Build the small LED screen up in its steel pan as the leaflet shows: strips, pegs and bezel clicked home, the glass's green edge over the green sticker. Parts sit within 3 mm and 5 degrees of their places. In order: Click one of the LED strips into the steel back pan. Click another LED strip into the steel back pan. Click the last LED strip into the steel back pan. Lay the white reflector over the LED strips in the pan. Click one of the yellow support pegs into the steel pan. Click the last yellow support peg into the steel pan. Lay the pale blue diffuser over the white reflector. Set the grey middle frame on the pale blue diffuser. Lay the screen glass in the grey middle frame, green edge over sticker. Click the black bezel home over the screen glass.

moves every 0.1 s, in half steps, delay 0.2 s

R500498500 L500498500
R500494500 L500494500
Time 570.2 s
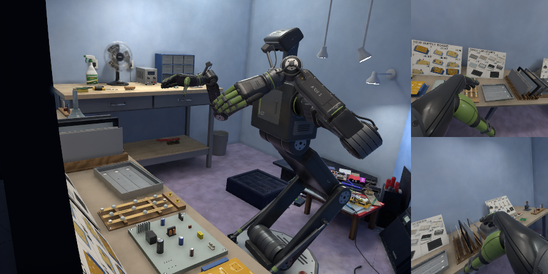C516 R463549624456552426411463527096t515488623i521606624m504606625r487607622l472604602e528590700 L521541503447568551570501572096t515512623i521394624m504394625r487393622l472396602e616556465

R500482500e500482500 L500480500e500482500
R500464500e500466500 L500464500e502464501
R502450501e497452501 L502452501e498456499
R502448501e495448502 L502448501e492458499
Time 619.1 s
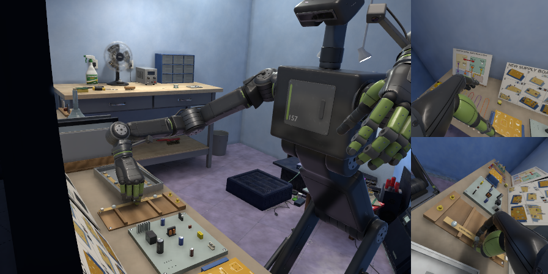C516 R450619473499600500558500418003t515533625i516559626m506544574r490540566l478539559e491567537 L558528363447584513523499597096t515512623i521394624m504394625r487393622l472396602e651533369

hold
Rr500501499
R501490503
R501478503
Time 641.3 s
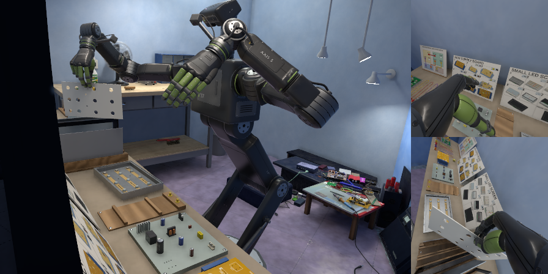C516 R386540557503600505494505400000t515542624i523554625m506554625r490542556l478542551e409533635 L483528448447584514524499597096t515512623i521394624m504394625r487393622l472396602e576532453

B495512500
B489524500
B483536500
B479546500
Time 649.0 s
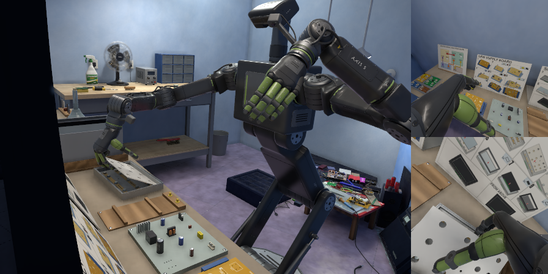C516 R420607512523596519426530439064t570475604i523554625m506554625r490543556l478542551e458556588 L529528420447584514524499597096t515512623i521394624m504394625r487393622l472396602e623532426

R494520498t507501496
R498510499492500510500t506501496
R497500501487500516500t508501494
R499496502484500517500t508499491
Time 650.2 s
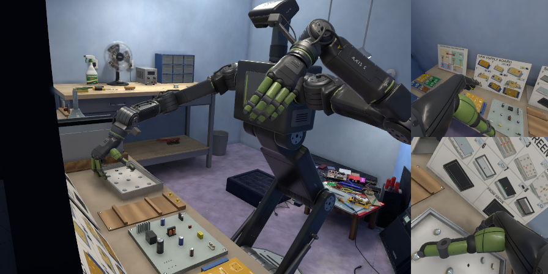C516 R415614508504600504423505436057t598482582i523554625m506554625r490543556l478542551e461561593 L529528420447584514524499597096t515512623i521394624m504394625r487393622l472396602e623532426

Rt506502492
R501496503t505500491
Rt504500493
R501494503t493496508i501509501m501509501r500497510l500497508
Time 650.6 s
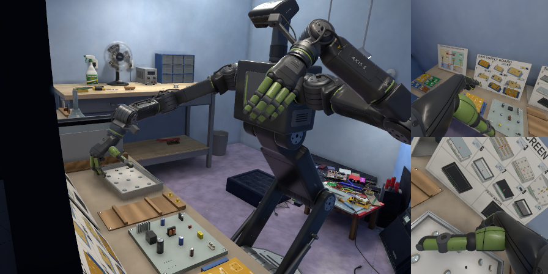C516 R415612507504600504423505436053t603486578i523554625m506554625r490543556l478542551e460560593 L529528420447584514524499597096t515512623i521394624m504394625r487393622l472396602e623532426

R502474505497500501500t466496535
R507450509t435504548i501507500
R524438525495500507500t418515539
R544438541490500513500
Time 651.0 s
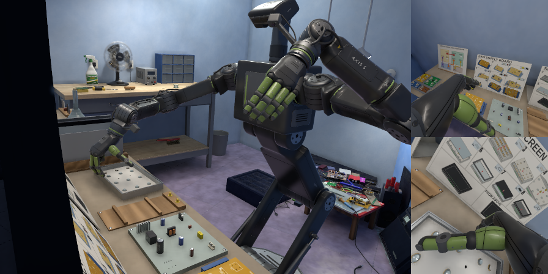C516 R415611507504600503423505436058t603485578i523558625m506558625r490541561l479539555e460560594 L529528420447584514524499597096t515512623i521394624m504394625r487393622l472396602e623532426

R556446553487498516500t470518504
R556456553485498516500t492513500
R536476534t498511500
R513492512t500512500
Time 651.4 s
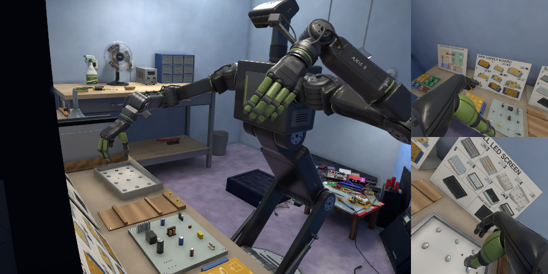C516 R423597515495600496424494436048t517500625i524562625m507563626r490540566l478539559e461557607 L529528420447584514524499597096t515512623i521394624m504394625r487393622l472396602e623532426

Rt500514500
Rt500515500
Rt500514500
Rt500504499i500499500m500499499
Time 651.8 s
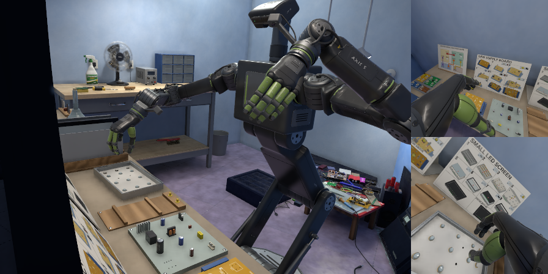C516 R427594519491599492424488436032t515516625i524562625m507563626r490540566l478539559e462556614 L529528420447584514524499597096t515512623i521394624m504394625r487393622l472396602e622532426

R503498503t501509498i499495499m499495498r500501498l501501499
Rt500504499i499499500m500499499r500501500l501500500
Rt501512498i499497499m500496499r500500498l501500499
Rt501517495i499494498m500494498r500500497l500500497
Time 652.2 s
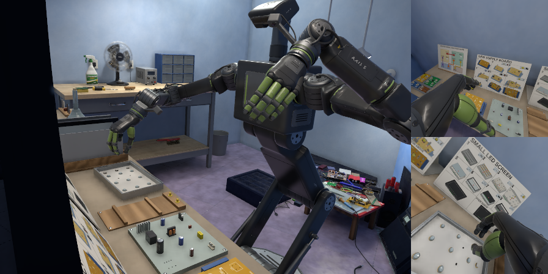C516 R427594519492599492424489436018t515527624i524561625m506561625r490540566l478539559e462556614 L529528420447584514524499597096t515512623i521394624m504394625r487393622l472396602e623532426

R501498503t500498501i500502501m500502501r500500501l500500501
R501498503499500502500i501505502m500506502r500500502
R510486497497498503500l500500502
R522468489493498508500t499496501l500500501e497492501
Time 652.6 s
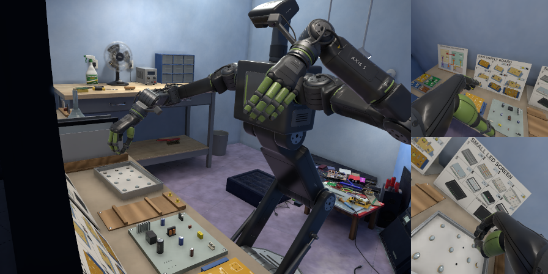C516 R427594519492599492424489436000t516541621i523556624m506556623r490540563l479539557e462556614 L529528420447584514524499597096t515512623i521394624m504394625r487393622l472396602e623532426

R537476478488500514500i500501500
R557512467481498520500
R571540458476496523500
R573548454475496524500
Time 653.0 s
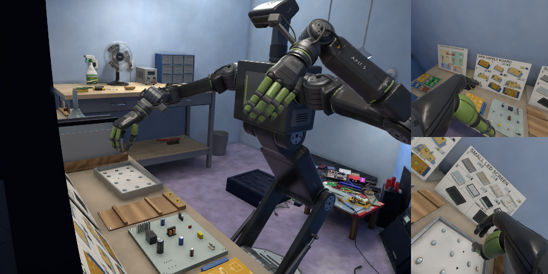C516 R431590516486598487425481436017t515531624i524562626m506563625r490540566l478539560e462556614 L529528420447584514524499597096t515512623i521394624m504394625r487393622l472396602e623532426

R575544453479498520500
R579540448489498511500
R578532445500496500500e517546438
R575524442511496489500e505528420
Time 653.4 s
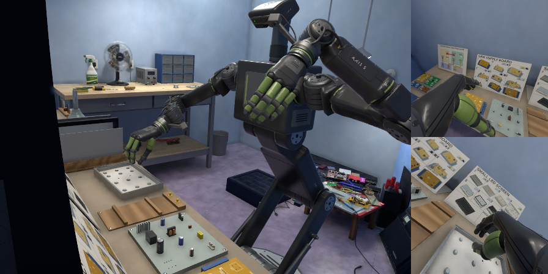C516 R446599506471591471432459439017t515531624i524563626m506563625r490540566l478539560e469570612 L529528420447584514524499597096t515512623i521394624m504394625r487393622l472396602e622532426

R574516440520496482500
R576514440524496477500
R575512442526498478500
R575510444526498478500
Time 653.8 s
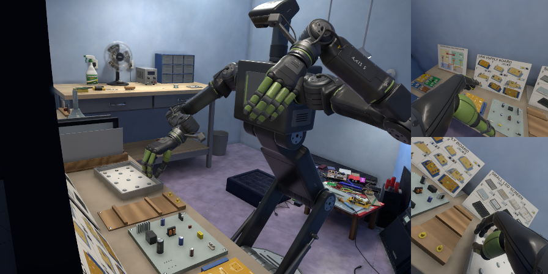C516 R463606493477594476431467435017t515531624i524563626m506563625r490540566l478539560e472578595 L529528420447584514524499597096t515512623i521394624m504394625r487393622l472396602e622532426

R565508451522496479500e516496407
R553506461518498482500e514492428
R534506475512498487500
R516502492
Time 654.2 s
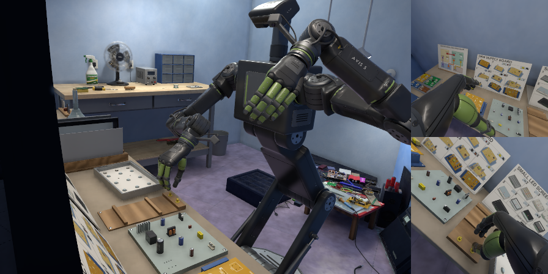C516 R479609481493600494429491430017t515531624i524563626m506563625r490540566l478539560e475580573 L530528420447584514524499597096t515512623i521394624m504394625r487393622l472396602e622532426

R504498502501500498500
hold
hold
hold
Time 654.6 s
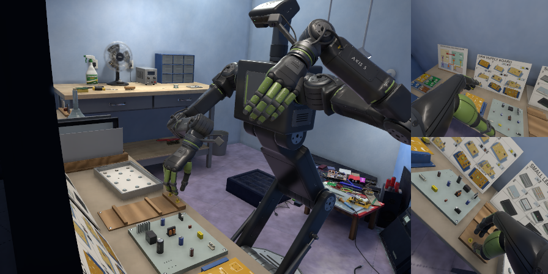C516 R484610478499600500429499429017t515531624i524563626m506563625r490540566l478539560e477580567 L529528420447584514524499597096t515512623i521394624m504394625r487393622l472396602e622532426

R499498502
R498500499
hold
R499498502
hold
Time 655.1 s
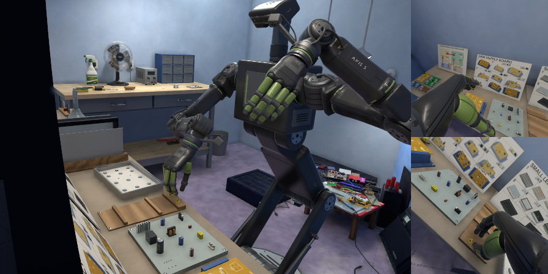C516 R484610478499600500429499429017t515531624i524563626m506563625r490540566l478539560e477579567 L530528420447584514524499597096t515512623i521394624m504394625r487393622l472396602e622532426

hold
R501514503
R501528503
R500530504
R501520503
R501514503
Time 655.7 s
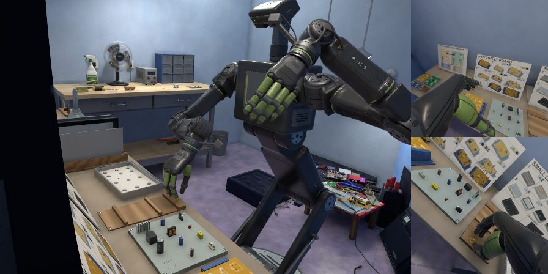C516 R484613478499600500429500429017t515531624i524563626m506563625r490540566l478539560e478581567 L530528420447584514524499597096t515512623i521394624m504394625r487393622l472396602e622532426

R501510503
hold
hold
hold
